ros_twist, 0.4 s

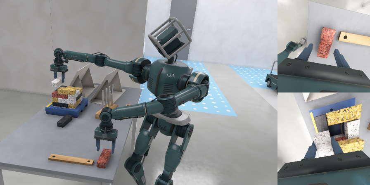R 349 -734 228, 2 -1 -100, -51 86 -2, 45. L 541 -35 72, 1 1 -100, 48 -88 -1, 70. Base. Camera 1228 656 794, -75 -55 -37, -62 78 8

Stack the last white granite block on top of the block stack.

right_twist: {linear: {x: 0.001, y: -0.004, z: -0.059}, angular: {x: 0.02, y: 0.03, z: 0.00}}
right_gripper: {position: 0.035}
left_twist: {linear: {x: 0.000, y: 0.000, z: 0.000}, angular: {x: 0.00, y: 0.00, z: 0.00}}
left_gripper: {position: 0.070}
cmd_vel: {linear: {x: 0.000, y: 0.000}, angular: {z: 0.000}}
